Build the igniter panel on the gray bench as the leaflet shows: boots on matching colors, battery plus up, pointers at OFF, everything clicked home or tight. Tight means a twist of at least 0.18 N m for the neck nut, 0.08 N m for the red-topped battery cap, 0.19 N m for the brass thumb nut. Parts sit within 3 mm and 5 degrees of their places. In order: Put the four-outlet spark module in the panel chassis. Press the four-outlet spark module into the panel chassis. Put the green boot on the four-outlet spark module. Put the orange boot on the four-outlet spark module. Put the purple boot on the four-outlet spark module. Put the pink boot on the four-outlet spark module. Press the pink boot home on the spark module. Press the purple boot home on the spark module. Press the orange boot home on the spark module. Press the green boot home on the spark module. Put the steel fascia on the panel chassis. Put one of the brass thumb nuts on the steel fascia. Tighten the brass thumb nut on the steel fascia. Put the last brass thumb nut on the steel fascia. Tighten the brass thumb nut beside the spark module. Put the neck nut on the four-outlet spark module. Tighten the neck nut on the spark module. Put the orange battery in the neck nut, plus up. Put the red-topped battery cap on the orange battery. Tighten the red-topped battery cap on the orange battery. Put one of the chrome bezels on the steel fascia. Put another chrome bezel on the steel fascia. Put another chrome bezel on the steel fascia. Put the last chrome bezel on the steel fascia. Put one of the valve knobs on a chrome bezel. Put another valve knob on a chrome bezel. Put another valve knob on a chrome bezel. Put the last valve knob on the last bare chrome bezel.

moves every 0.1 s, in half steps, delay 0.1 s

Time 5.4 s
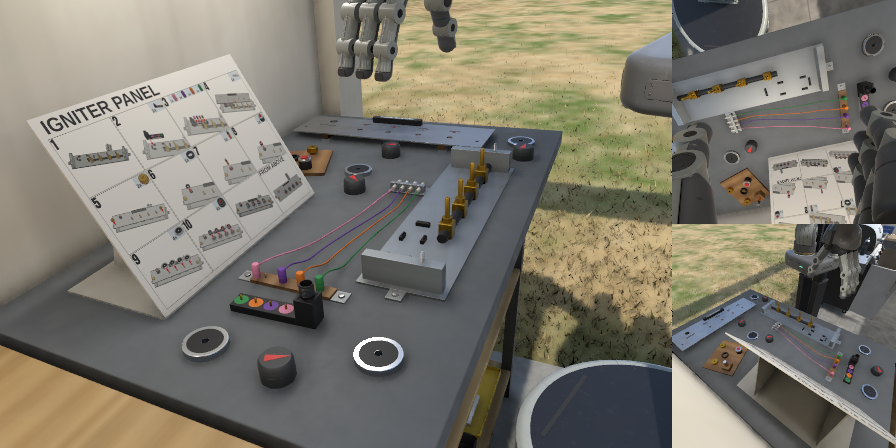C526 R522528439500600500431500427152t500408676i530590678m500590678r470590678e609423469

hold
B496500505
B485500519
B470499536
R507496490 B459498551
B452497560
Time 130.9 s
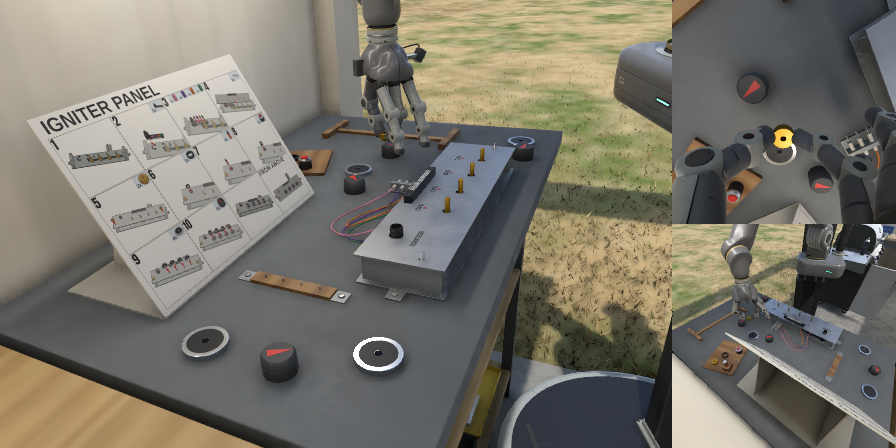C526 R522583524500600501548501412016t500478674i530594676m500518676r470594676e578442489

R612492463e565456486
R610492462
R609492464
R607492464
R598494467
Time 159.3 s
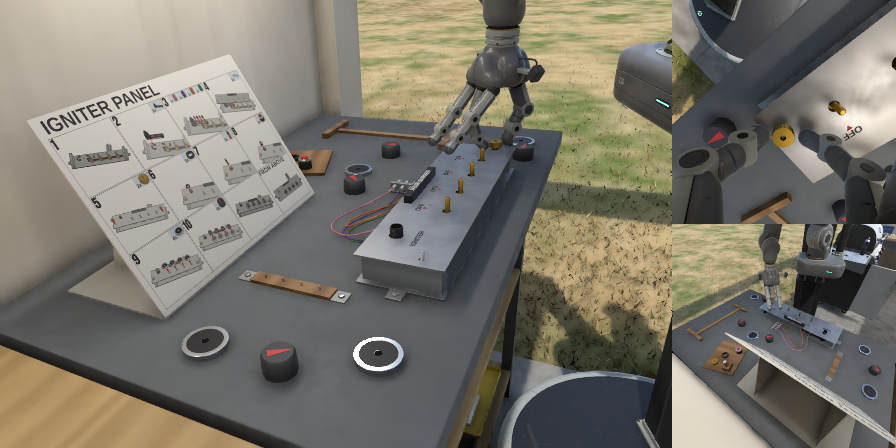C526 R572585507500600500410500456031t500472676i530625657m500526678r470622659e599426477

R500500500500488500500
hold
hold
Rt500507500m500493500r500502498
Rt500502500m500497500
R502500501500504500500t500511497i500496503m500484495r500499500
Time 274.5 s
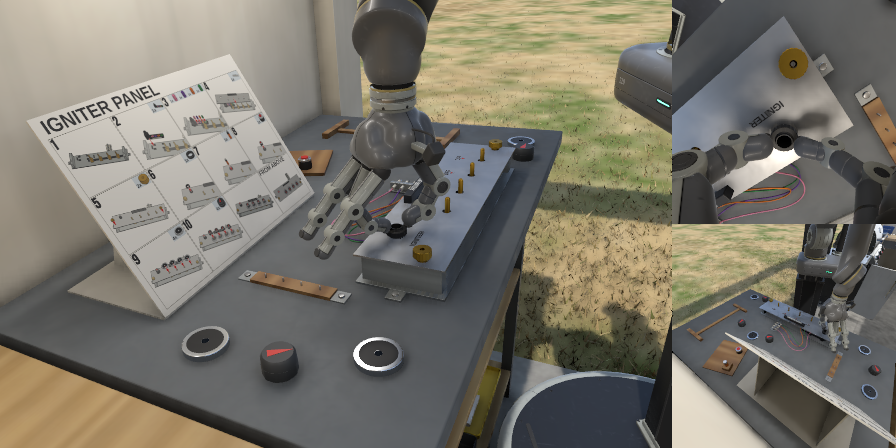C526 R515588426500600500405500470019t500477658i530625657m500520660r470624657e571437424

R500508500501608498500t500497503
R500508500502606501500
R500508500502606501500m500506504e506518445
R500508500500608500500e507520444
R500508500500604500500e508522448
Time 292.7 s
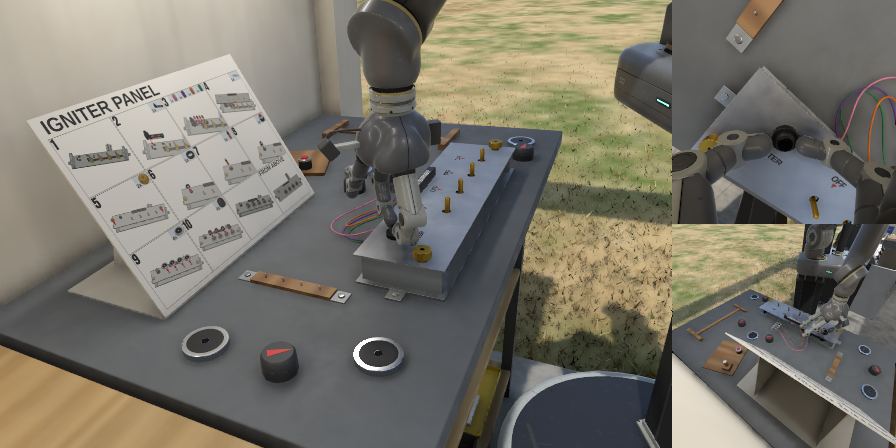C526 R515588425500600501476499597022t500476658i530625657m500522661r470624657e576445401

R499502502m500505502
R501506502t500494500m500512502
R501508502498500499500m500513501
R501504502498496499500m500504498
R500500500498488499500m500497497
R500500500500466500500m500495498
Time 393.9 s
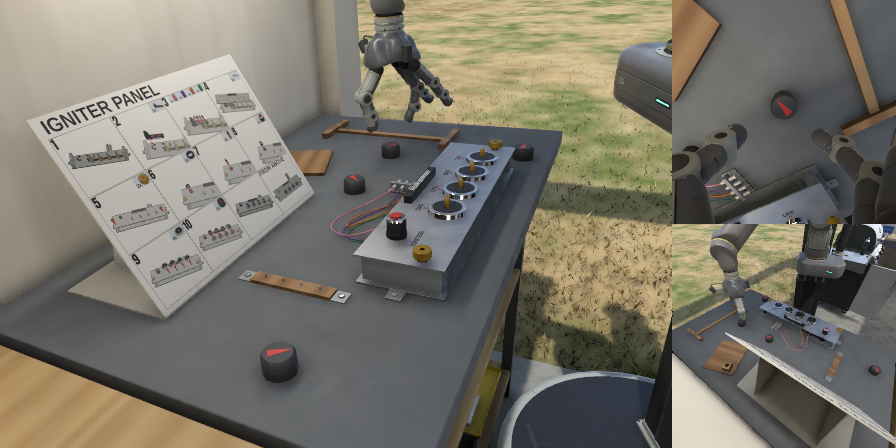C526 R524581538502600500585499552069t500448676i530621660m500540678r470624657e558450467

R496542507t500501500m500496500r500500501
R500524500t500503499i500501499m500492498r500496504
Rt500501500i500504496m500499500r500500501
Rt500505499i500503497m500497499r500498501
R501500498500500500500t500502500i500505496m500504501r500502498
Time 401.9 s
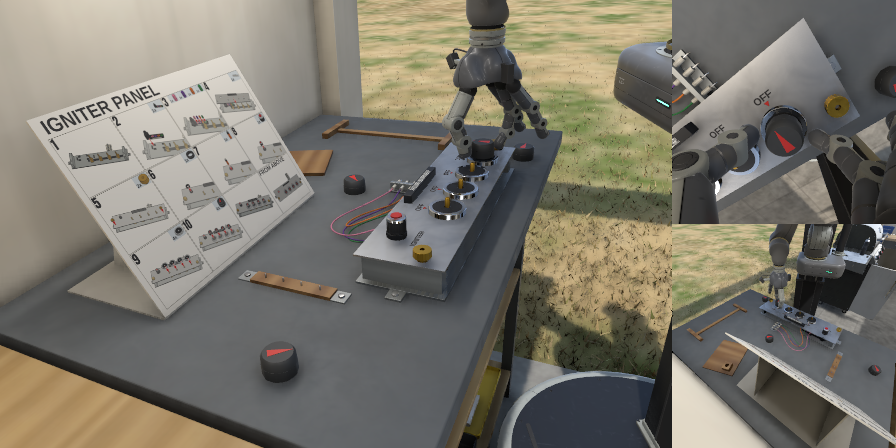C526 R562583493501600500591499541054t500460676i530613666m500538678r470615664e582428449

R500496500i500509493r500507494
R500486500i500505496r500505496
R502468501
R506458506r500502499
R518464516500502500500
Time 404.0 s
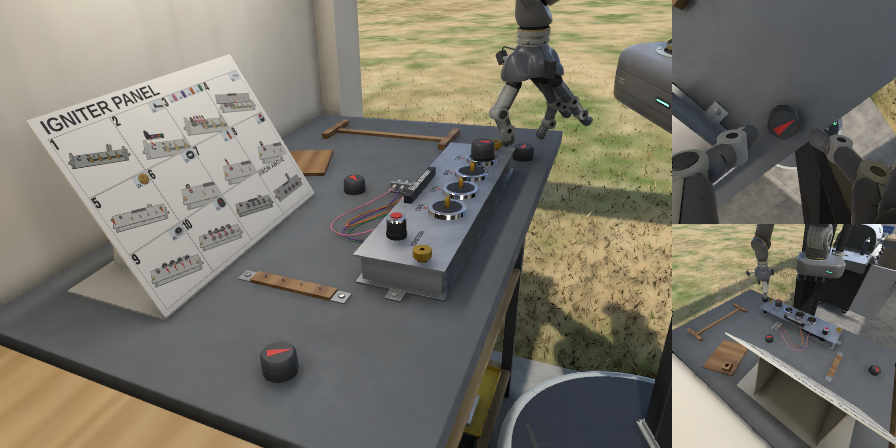C526 R591589522501600500595499532055t500460676i530625657m500538678r470624658e584432477

R499518502
R499526502
R501530502
R500524500
R500514500
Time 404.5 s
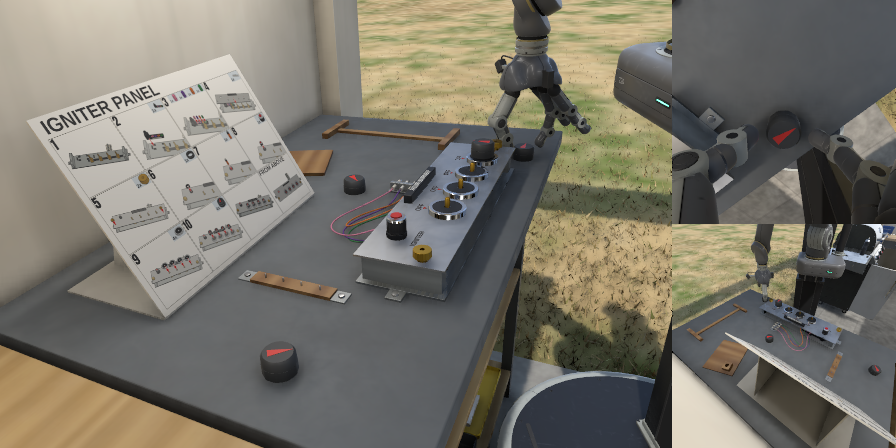C526 R591594522501600500595499531055t500460676i530625657m500538678r470624658e582435482

R501506498
hold
hold
hold
Rt500508500m500492500
Rt500512500m500489500
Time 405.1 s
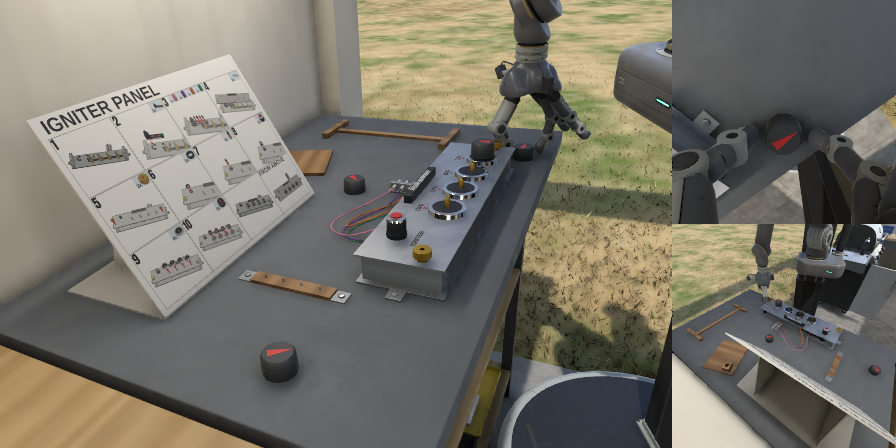C526 R591596522501600500595499531055t500460676i530625657m500538678r470624658e582436484

Rt500512500m500488500
Rt500503499m500495499r500501499
Rt500511496i500496503m500482494r500498502
Rt500521492i500493506m500467486r500495504
Rt500528489i500493506m500460481r500492507
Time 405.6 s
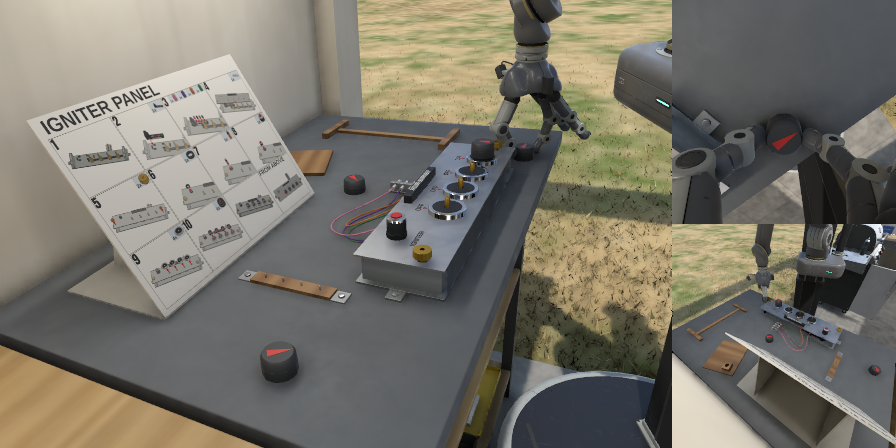C526 R591596522501600500595499531037t500468675i530624658m500529678r470623659e582436484

Ri500492506m500461482r500491507
Rt500527490i500492506m500460482r500493505
Ri500492506r500494504
Ri500492505r500494504
Ri500492505r500494504
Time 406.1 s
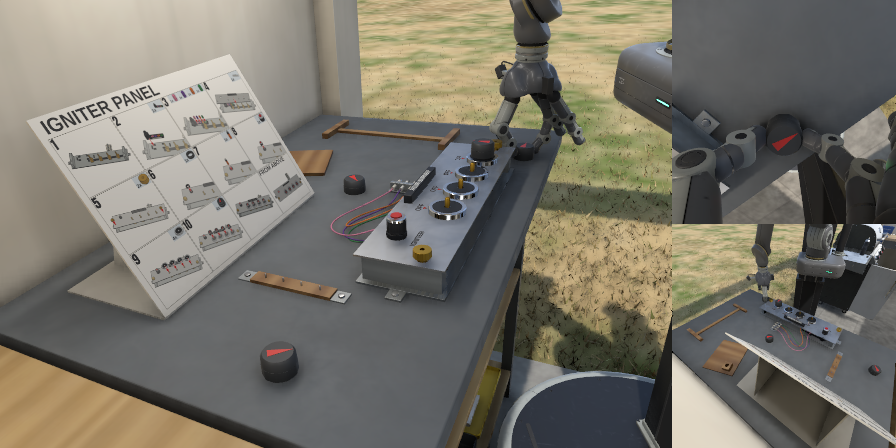C526 R591596522501600500595499531034t500470675i530612667m500528677r470611668e582436484

R500496500i500493504r500494504
R500488500i500492504r500496502
R500474500
R500454500i500494503
R495436494500496500500i500494502r500497501
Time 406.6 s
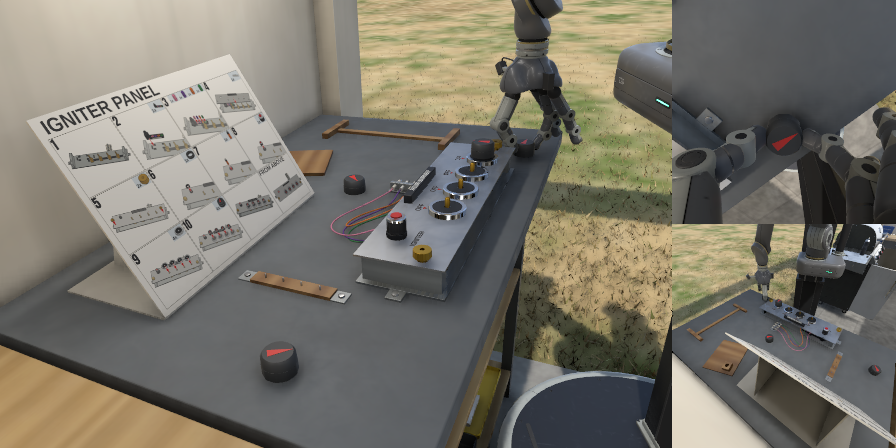C526 R591593522501600500595499531034t500470675i530600674m500528677r470603673e583434481

R490424486500486500500i500495502r500496502
R480426475500474500500r500495502
R468440461501460498500r500495502
R456460447499444498500
R447478436499432498500r500497501
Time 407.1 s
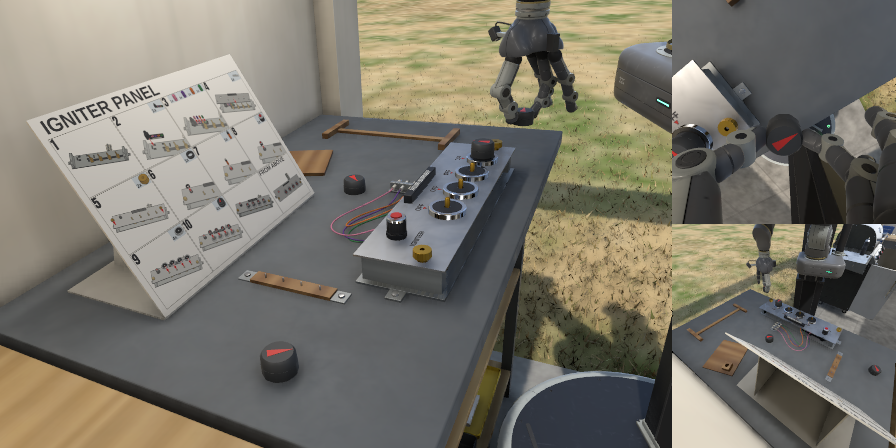C526 R587575517500600501587499549034t500470675i530594676m500528677r470598675e594423462

R443492428498426499500
R438498422498422499500
R436498422498420499500
R438498422498420499500
R439500425498424501500
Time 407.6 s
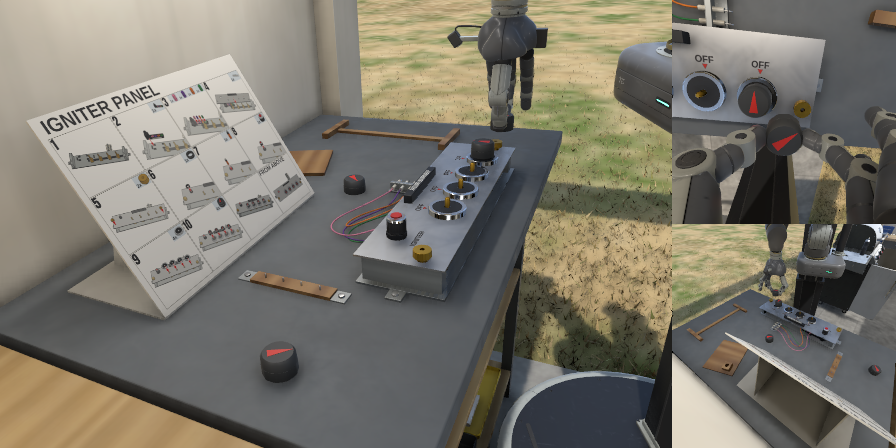C526 R570572497501600501533498594034t500470675i530594676m500528677r470595676e601420452

R443500428498428501500
R450502437499436502500
R459504450499448502500
R471512466498464501500
R484524483498480501500
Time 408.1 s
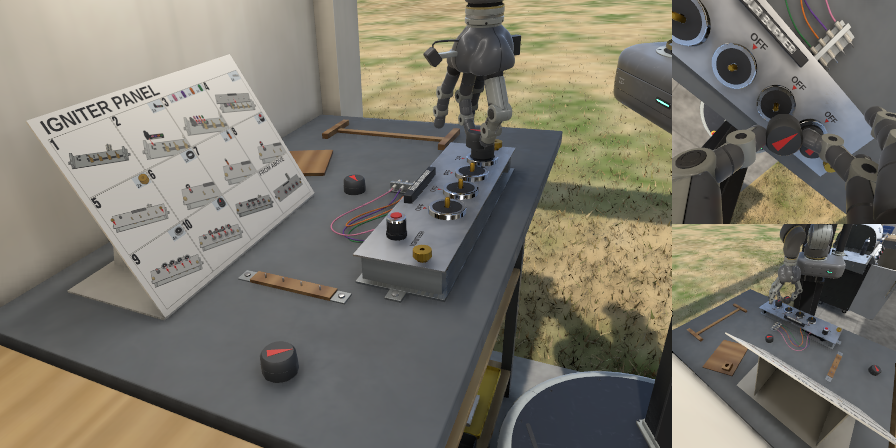C526 R556572479500600502469498595034t500470675i530594676m500528677r470595676e600420448

R494524492
R499512498
R502502501500500500500
hold
hold
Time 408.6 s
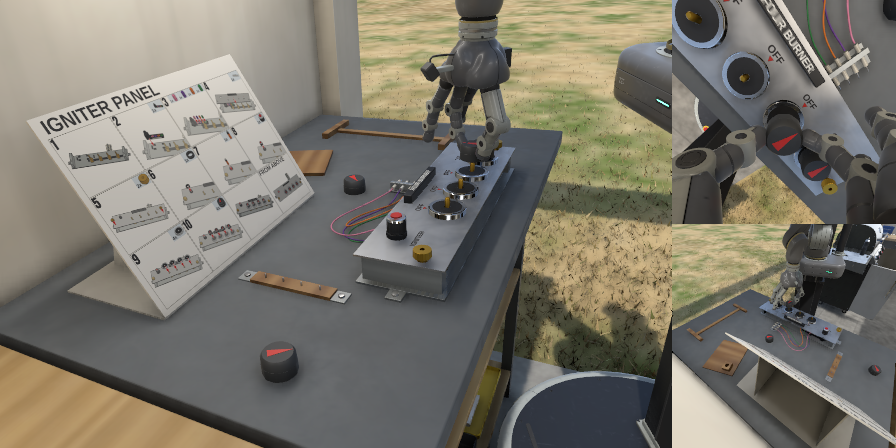C526 R553577476500600501460499592034t500470675i530594676m500528677r470595676e594422448

R501504498500498500500
R502510499
R502512501
R500512500
R500512500
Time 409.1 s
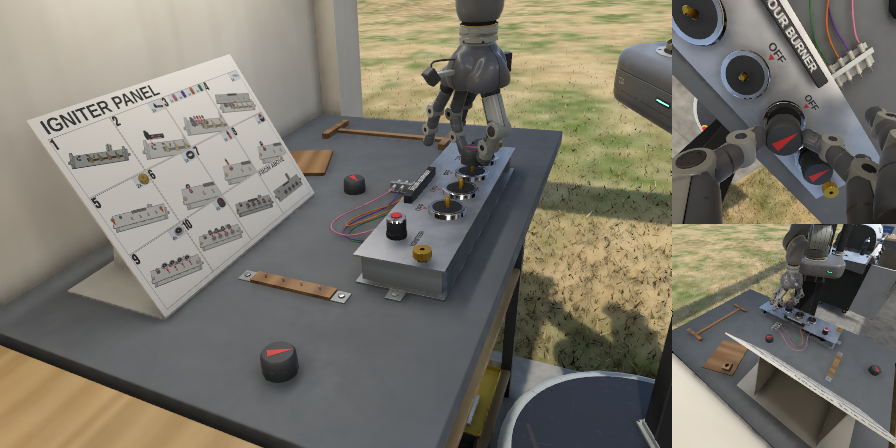C526 R554579476500600501459499591034t500470675i530594676m500528677r470595676e593422448

R500516500
R500520500
R502520501
R502520501
R500524500
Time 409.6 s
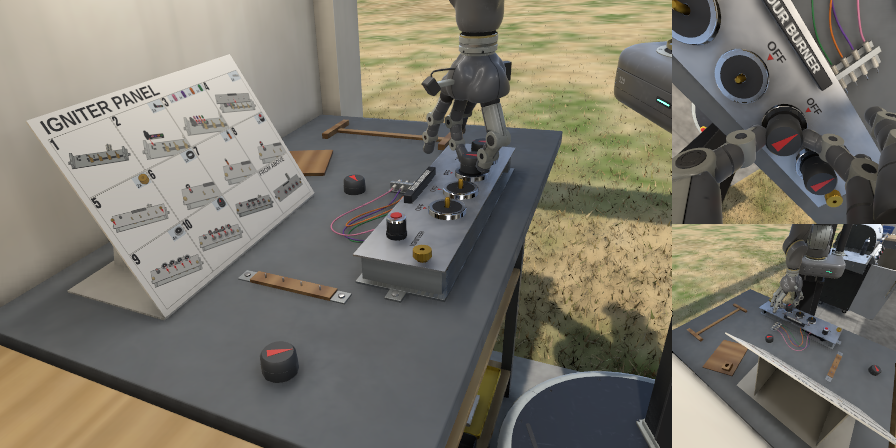C526 R554582476500600501459499591034t500470675i530594676m500528677r470595676e588424450

R500512500
R502502501
R502500501
hold
hold
R500500500
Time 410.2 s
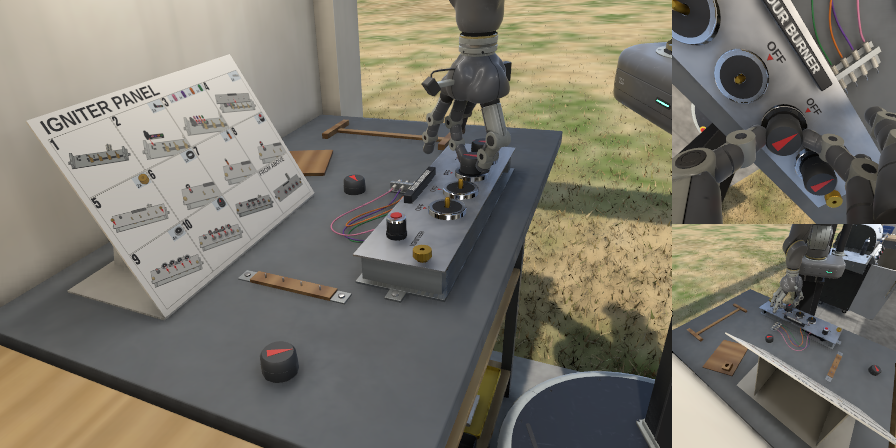C526 R554582476500600501459499591034t500470675i530594676m500528677r470595676e589424450

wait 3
Rt500523492m500465486
Rt500510497m500485495
Rt500499500m500500501
Rt500498500m500502500
Rt500497500m500502500
Rt500497500m500503500
Rt500492500i500513494m500508500r500512494
Rt500493501i500517491r500517491
Ri500520488r500517490
Ri500516489m500502501r500516489
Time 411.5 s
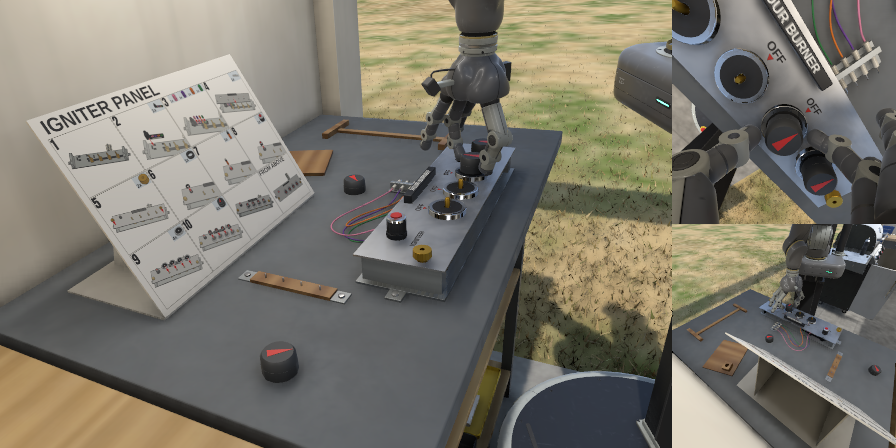C526 R554582476500600501459499591052t500462675i530607670m500537677r470607670e588424450

Ri500514490r500513490
R500498500t500499500i500509493r500510492
R500494500i500505495r500507495
R500480500
R498464501500498500500i500502498
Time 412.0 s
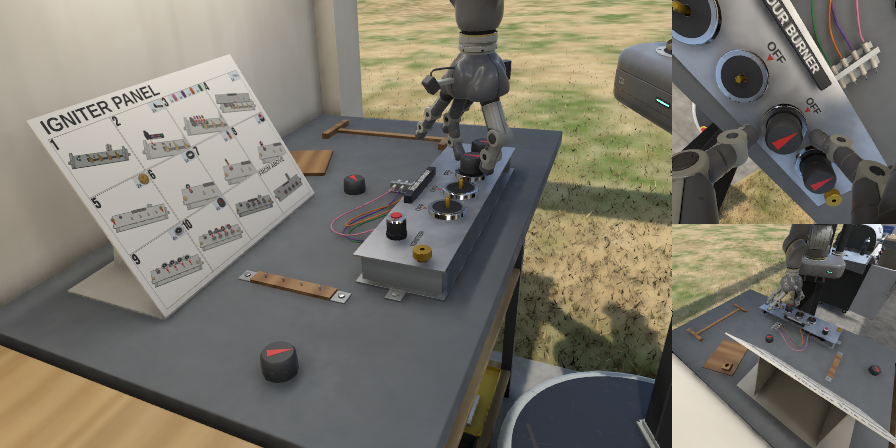C526 R554581476500600501459499591055t500460676i530623658m500538678r470624657e589424449

R484466505
R465480512
R439496521500498500500
R414506528500496500500
R402510535500496500500
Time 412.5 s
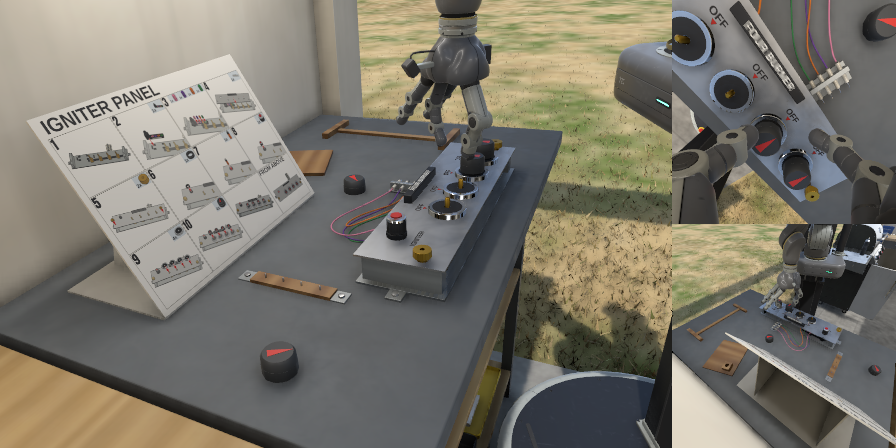C526 R543575480500600501458499591055t500460676i530625657m500538678r470625657e591423448

R395510537500496500500
R393510536499496502500
R395510535499496502500
R407510532499496502500
R420512530501496502500
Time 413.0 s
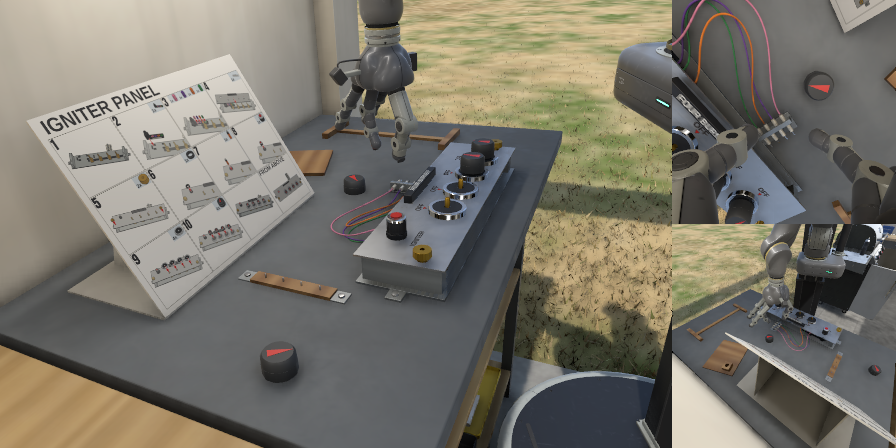C526 R514578490501600500454500589055t500460676i530625657m500538678r470625657e571435452

R439522523
R456536514
R474540509
R490536505
R498522501499498502500
